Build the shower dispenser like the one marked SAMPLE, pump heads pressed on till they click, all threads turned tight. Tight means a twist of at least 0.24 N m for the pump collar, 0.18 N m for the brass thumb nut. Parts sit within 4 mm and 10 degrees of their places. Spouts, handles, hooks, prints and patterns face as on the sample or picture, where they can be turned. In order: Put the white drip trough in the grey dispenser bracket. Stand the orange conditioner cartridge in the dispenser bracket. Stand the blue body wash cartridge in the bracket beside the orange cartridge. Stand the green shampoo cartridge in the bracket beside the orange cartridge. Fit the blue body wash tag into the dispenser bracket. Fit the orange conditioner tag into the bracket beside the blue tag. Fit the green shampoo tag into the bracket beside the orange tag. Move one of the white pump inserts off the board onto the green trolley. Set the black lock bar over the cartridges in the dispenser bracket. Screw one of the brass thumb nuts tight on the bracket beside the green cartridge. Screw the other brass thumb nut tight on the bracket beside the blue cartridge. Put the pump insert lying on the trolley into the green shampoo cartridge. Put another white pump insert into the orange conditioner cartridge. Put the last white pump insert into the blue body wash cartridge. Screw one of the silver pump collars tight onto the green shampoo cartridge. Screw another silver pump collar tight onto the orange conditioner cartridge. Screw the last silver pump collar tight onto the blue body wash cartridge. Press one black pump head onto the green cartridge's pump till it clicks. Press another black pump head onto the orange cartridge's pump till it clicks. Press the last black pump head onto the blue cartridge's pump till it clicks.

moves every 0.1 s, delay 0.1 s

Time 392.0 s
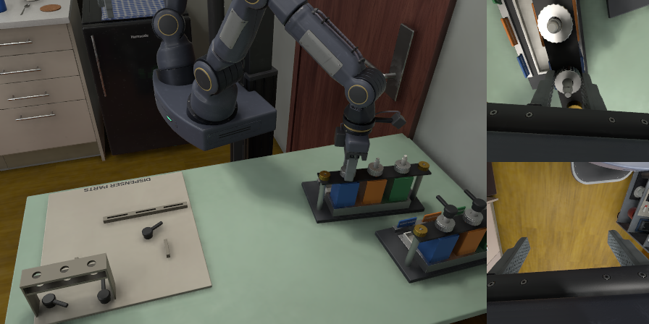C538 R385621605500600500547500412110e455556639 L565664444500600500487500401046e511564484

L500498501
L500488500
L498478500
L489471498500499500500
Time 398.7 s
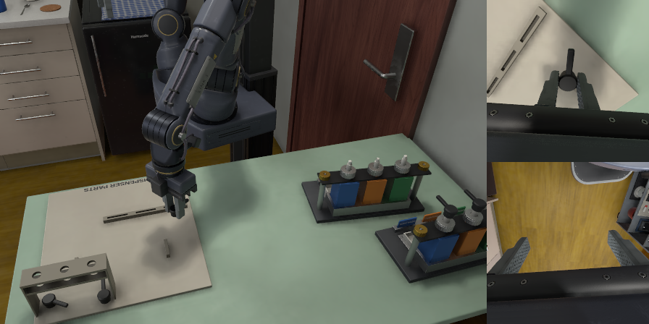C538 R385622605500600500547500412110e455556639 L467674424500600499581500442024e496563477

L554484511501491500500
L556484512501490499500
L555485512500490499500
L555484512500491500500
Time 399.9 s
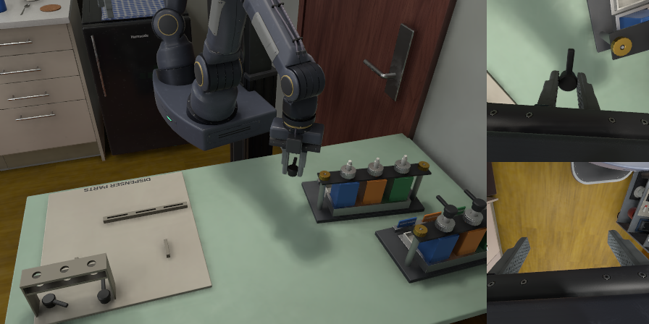C538 R385622605500600500547500412110e455556639 L533656437499600499597500477024e498555493

L554485512500491500500
L553485511500491500500
L555485511500490499500e519511487
L553486511500490499500
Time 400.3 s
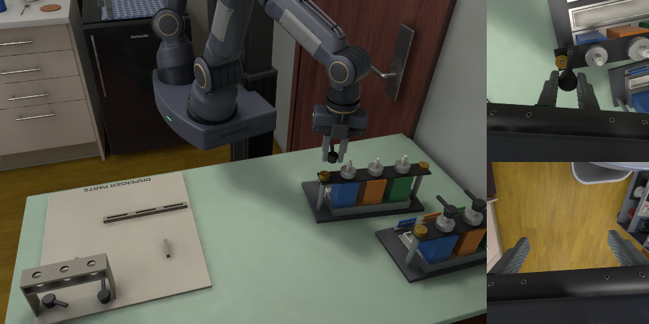C538 R385622605500600500547500412110e455556639 L556650441500600499599500490024e502558488

L555487513500490500500
L554490512500491500500
L556495512500491500500
L552504510500492499500
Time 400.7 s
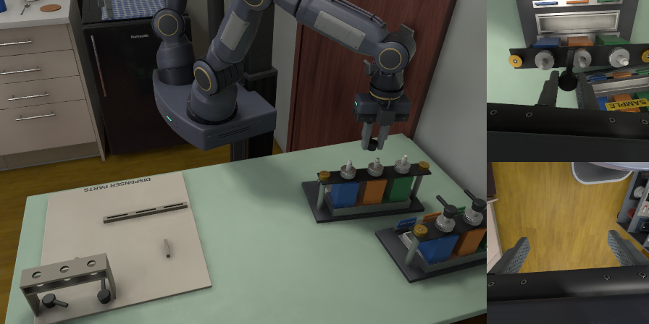C538 R385622605500600500547500412110e455556639 L579645446500600500600500504024e513565482

L547511510500492499500
L532516507500495499500
L517516504
L506510502
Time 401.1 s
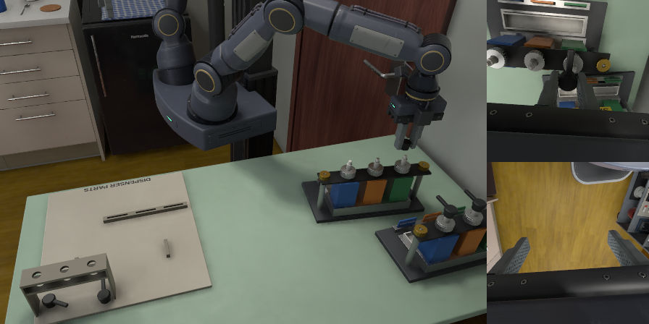C538 R385621605500600500547500412110e455556639 L598649450500600500599500514024e526575478

hold
hold
L499499500500499500500
L499499500
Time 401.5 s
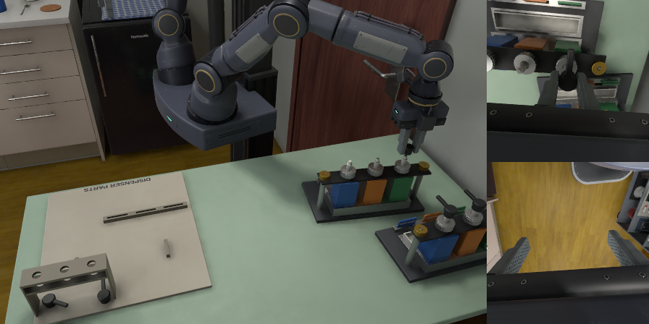C538 R385621605500600500547500412110e455556639 L600651450500600500599500514024e528577477

hold
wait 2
L498499501
hold
hold
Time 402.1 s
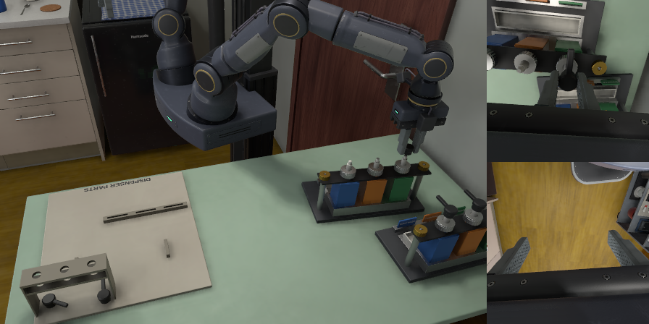C538 R385621605500600500547500412110e455556639 L599651450500600500599500515024e528577477

hold
L499500501
L499502501499501500500
L499503501
L499504501
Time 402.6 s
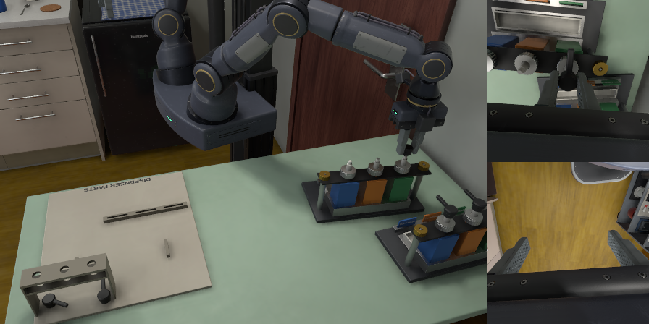C538 R385621605500600500547500412110e455556639 L599652450500600499599500515024e528577478

L499504501e499503495
L499505501
L499505500
L499507500
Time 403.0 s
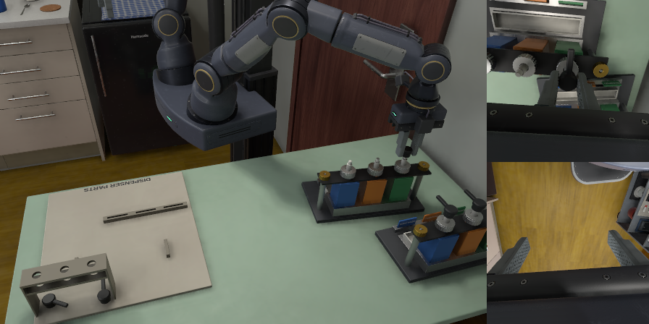C538 R385622606500600500547500412110e455556639 L599653450501600499599500515024e527577476

L499509500
L499511500
L499513500
L499516500
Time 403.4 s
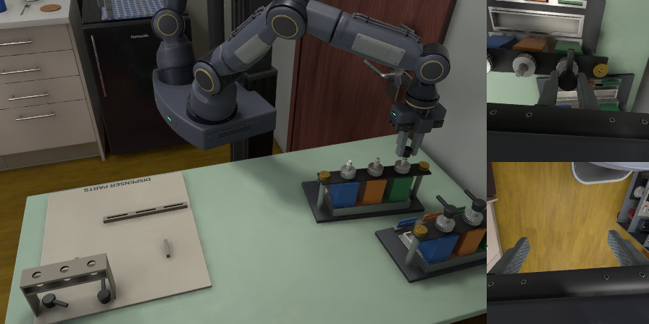C538 R385622606500600500547500412110e455556639 L599653450501600498599499514024e527577476

L499518500
L499520500
L499522500
L499525500
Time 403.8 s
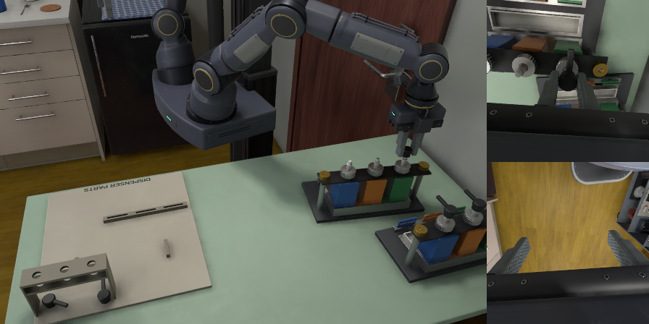C538 R384622606500600500547500412110e455556639 L599653450502600498599498514024e527577476

R502499498 L501501499500500500500
L500501499501500502500
hold
L499501501
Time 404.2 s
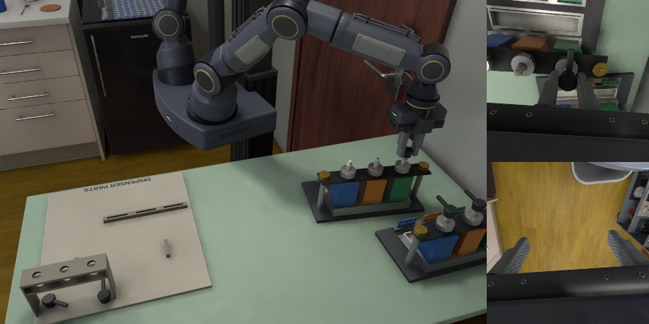C538 R385622605500600500547500412110e455557639 L600654450501600498599500514024e527577477

hold
hold
L498496502501500501500
L497491502
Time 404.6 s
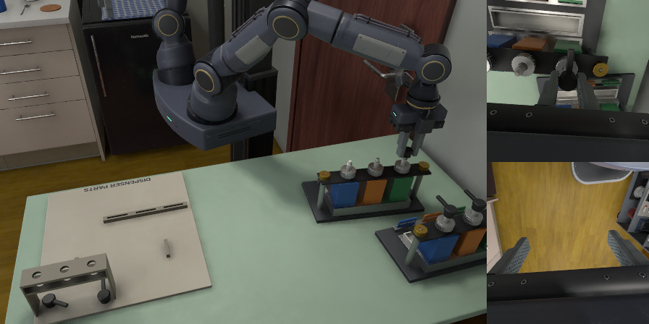C538 R385622605500600500547500412110e455557639 L599653450500600499599500514024e528578476

L498486502502499500500
L498484501
L498490501501500500500
L499495501
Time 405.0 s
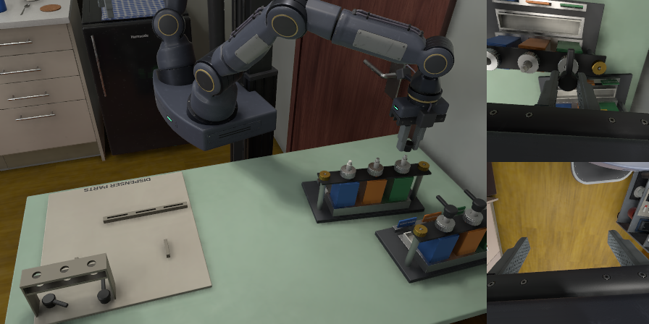C538 R385622605500600500547500412110e455556639 L599649450500600501599500515024e527577477

hold
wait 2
L500501500499500500500
L502503499
L501504499499500500500
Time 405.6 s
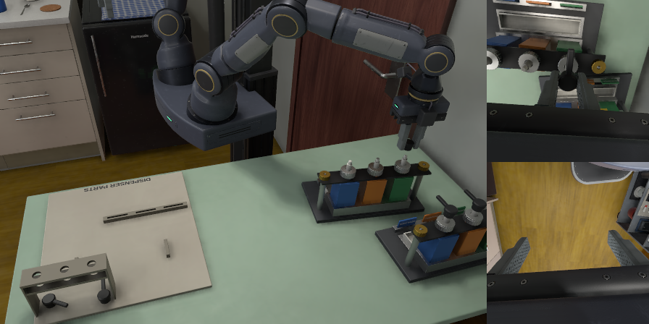C538 R385622605500600500547500412110e455556639 L599649450500600500599500515024e527577477

L500504500
L499505501
L499505501
L499505500
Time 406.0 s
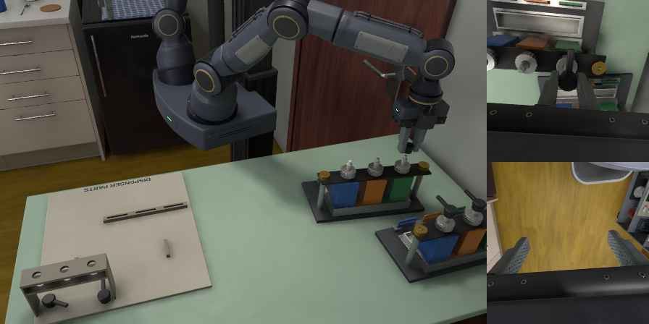C538 R385622605500600500547500412110e455556639 L600651450500600500599500515024e527577477

L499504500
L499504501
L499505501
L499505501
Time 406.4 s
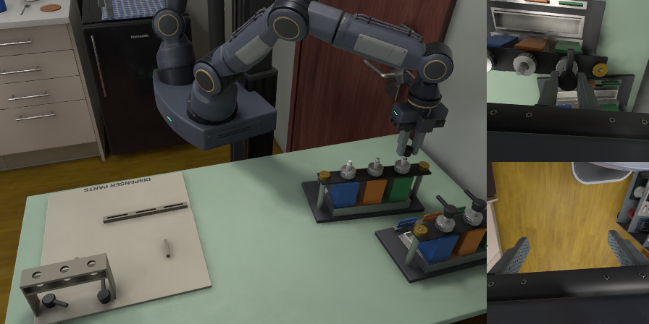C538 R385622605500600500547500412110e455556639 L600653450500600500599500515024e528578476

L499504500
L499506501
L499508501
L500509501
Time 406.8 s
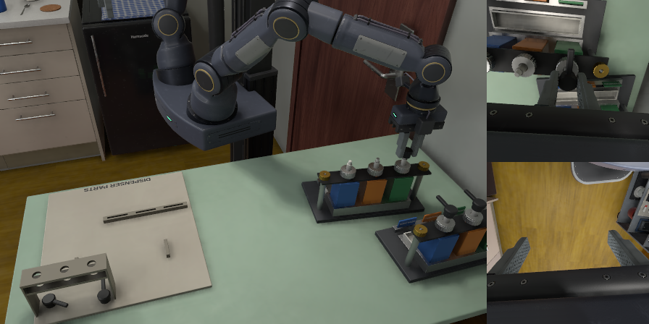C538 R385622605500600500547500412110e455556639 L600654450500600499599500515024e528578476

L500511501
L499513501
L499515501
L499516501
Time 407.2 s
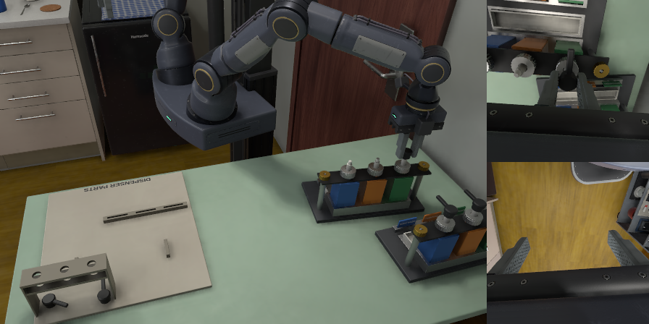C538 R385622606500600500547500412110e455556639 L600655450501600499599499515024e528578476

L499518501
L499520501
L499522501
L499524501
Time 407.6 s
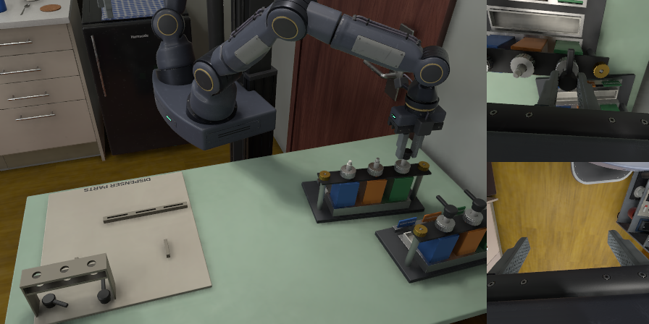C538 R385622606500600500547500412110e455556639 L600656450501600499599499515024e528578476

L500522502
hold
L500501500501500501500
hold
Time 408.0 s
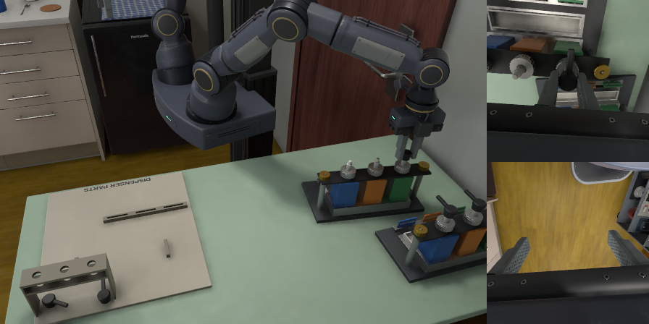C538 R385622606500600500547500412110e455557639 L599656450500600499599500515024e528579476

hold
hold
hold
hold
L499499502
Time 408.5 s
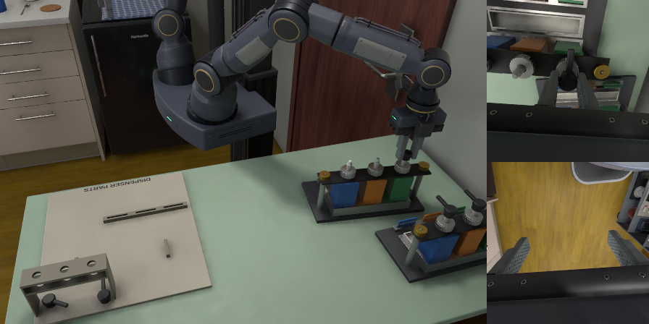C538 R385622605500600500547500412110e455557639 L600656450500600499599500515024e528579476

L499498502
hold
R499501501
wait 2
L499498501500500500512
hold
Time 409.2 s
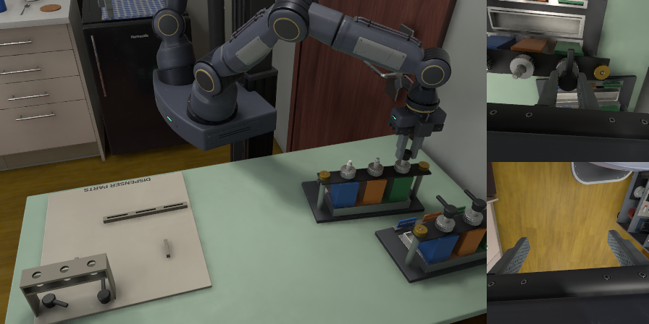C538 R385622605500600500547500412110e455556639 L600656450500600499599500515024e528578476

hold
hold
L499497501
L499489500
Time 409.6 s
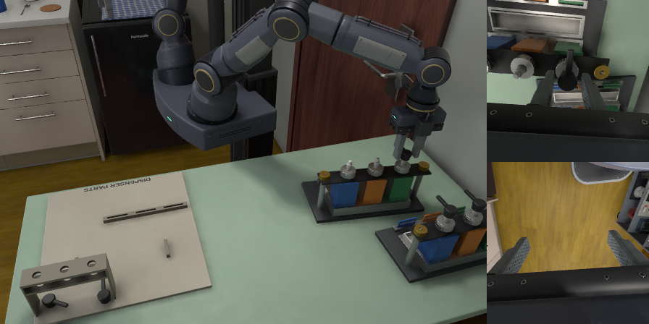C538 R385622605500600500547500412110e455556639 L599655450500600499599500515036e528578476

L496479499
L481475495499500500500
L465476489498499500476
L453486484497499499500
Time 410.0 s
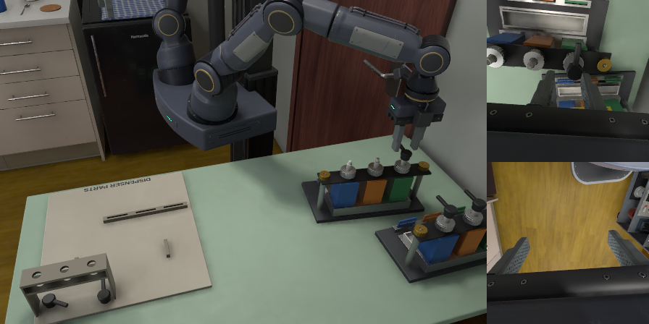C538 R385622605500600500547500412110e455556639 L593646448500600498599500515036e521572478

L448495482495499498500
L447503483495499499500
L448507483495499499500
L448510482495499499500
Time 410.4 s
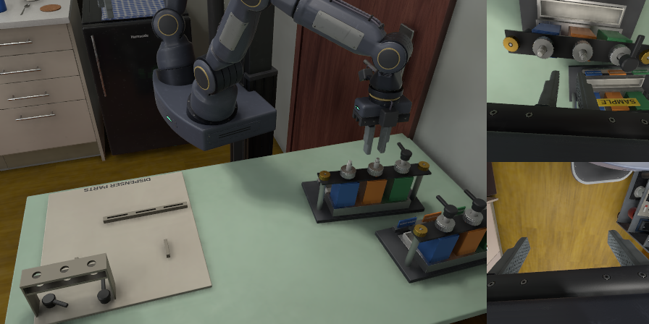C538 R385622605500600500547500412110e455556639 L571647440503600491599499517012e507562484

L449510482495498499500
L448510482495498499500
L448510482495499499500
L449510483495499499500
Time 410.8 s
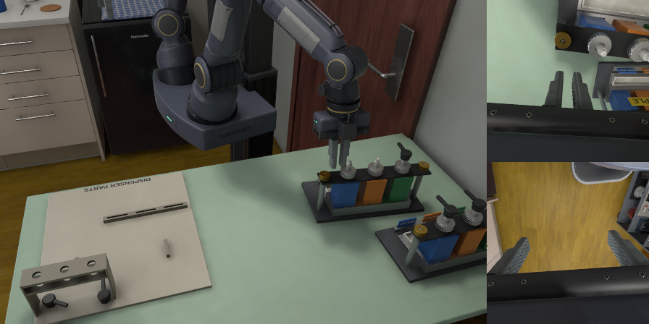C538 R385622605500600500547500412110e455556639 L552651433505599485598498519012e500557490

L450511483495499499500
L448511482495499499500
L449510482495499499500
L448510482494499499500
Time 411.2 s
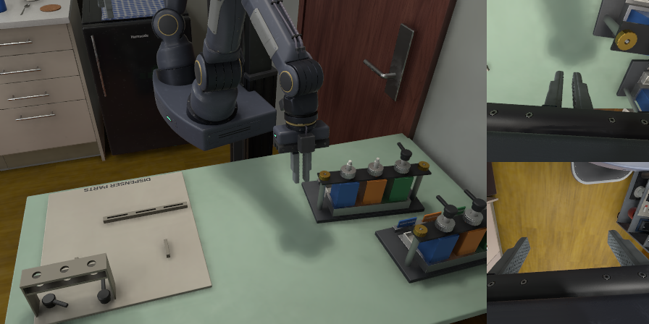C538 R385622605500600500547500412110e455556639 L528656425507597477598498521012e497554497

L450510483494498499500
L449511482495498499500
L448511482495499500500
L450510482495499500500
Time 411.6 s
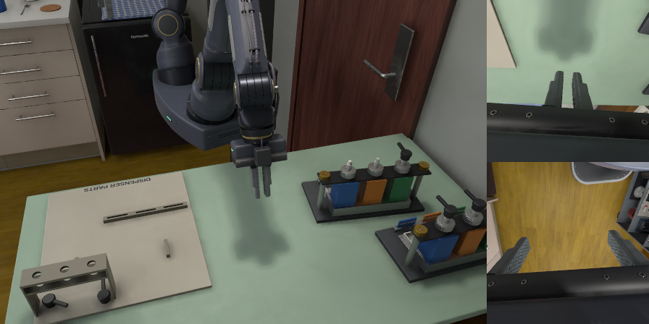C538 R385622605500600500547500412110e455556639 L509660418509595471597497523012e497554496

L449510483495498499500
L449511482494498499500
L448511482494498499500
L450510483495498499500e494512473
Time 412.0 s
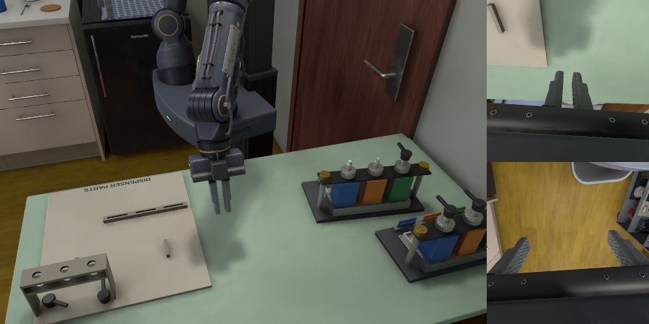C538 R385622605500600500547500412110e455556639 L488665411511592464597498524012e497557489

L449510483495499499500
L450510482494499500500
L449510482494499500500
L450510483494498499500
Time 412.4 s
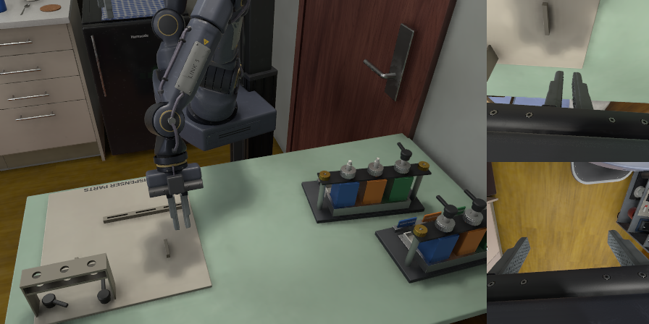C538 R385622605500600500547500412110e455557639 L463670402513589456596499526012e490564474

L451510483495498499500
L450510483495499500500
L450512483494499500500e469523476
L452513484494499499500e468525478
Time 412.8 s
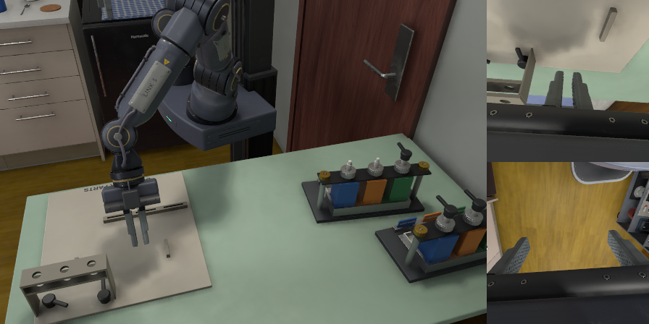C538 R385622605500600500547500412110e455557639 L445674395515586451596499528012e480571466

L455515485495499499500
L464515488496500500500
L476513492497500500500
L488507496
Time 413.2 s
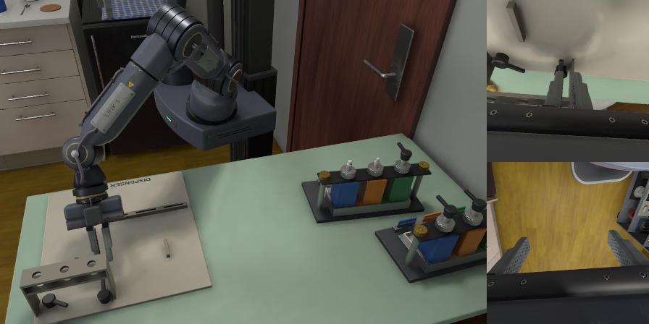C538 R385622605500600500547500412110e455556639 L427681389517582446596500529012e467581457

hold
hold
hold
hold
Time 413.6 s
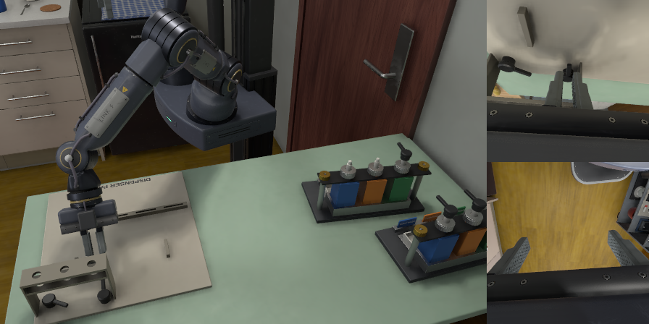C538 R385622605500600500547500412110e455556639 L425682388517582445596500530012e464584456

hold
L502499501
hold
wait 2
L502505497
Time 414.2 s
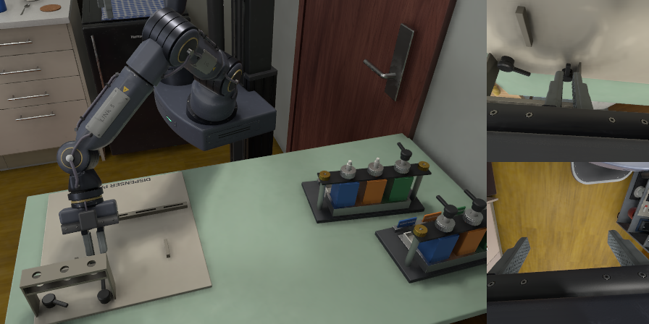C538 R385622605500600500547500412110e455556639 L426682389517582445596500530012e464583456

L503511493
L505516490
L505515490
L505513491
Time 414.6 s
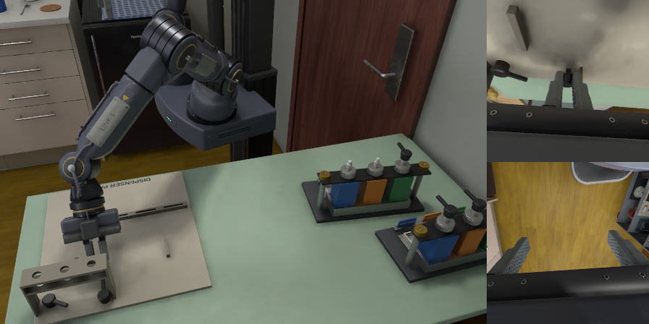C538 R385622605500600500547500412110e455556639 L427688385517582445596500530012e463588454

L503510494
L502505497
hold
hold
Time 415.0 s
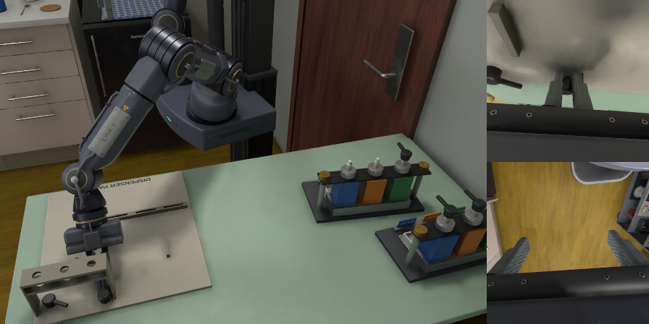C538 R385622605500600500547500412110e455556639 L428691383517582445596500530012e462590452

L500499501500500500488
hold
hold
hold
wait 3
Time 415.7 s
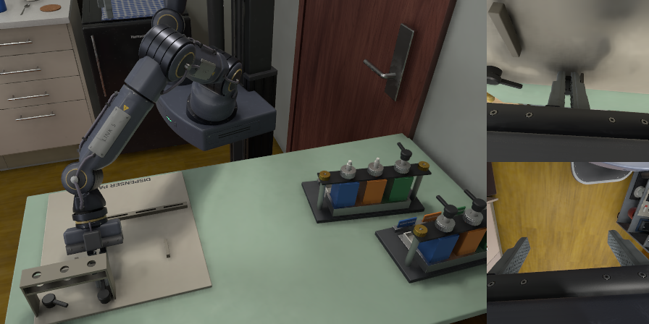C538 R385622605500600500547500412110e455556639 L428691383517582445596500530006e462590452

hold
L500492501
L500486504
L497485513
L494489524
L491492536e499486511
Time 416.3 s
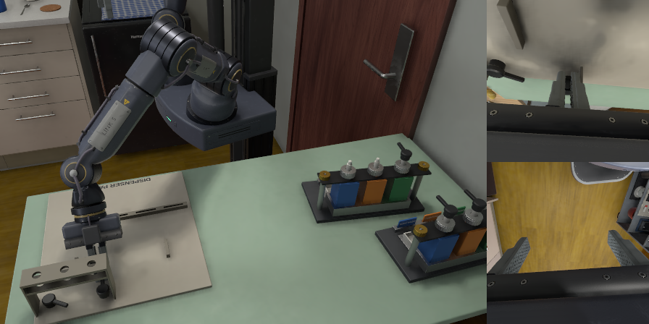C538 R385622605500600500547500412110e455556639 L427686386517582445596500529006e463586455

L492494543
L503499542
L513506536
L515510525
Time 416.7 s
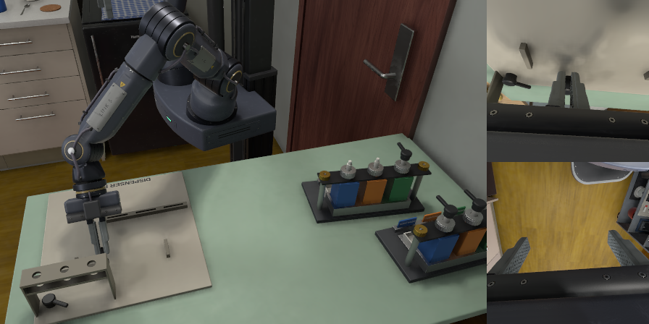C538 R385622605500600500547500412110e455557639 L426685402517582445596500529006e463579460

L510509515
L505505506
hold
hold
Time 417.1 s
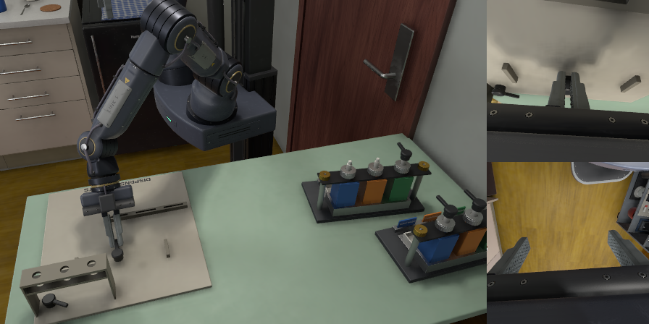C538 R385622605500600500547500412110e455557639 L429689408517582445596500530006e463579461

hold
L500500500
L500502500
L501503500
L501503500
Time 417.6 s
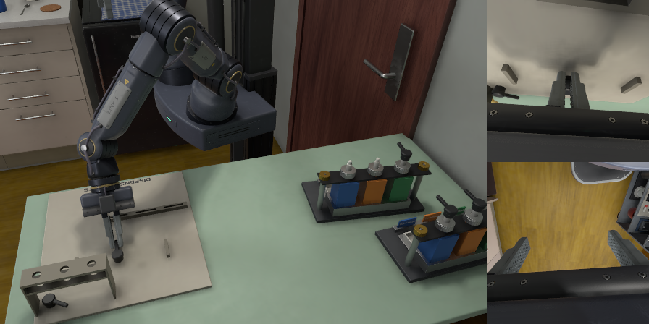C538 R385622605500600500547500412110e455557639 L429689408517582445596500530006e463580460

L501503501
L500503501
L500503501
hold
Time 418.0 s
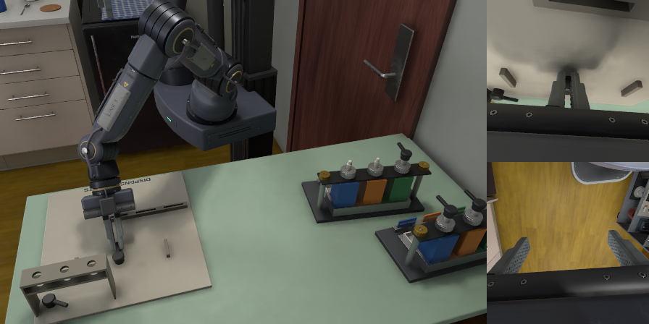C538 R385622605500600500547500412110e455557639 L429691408517582445596500530006e462580460

L501499501
hold
hold
hold
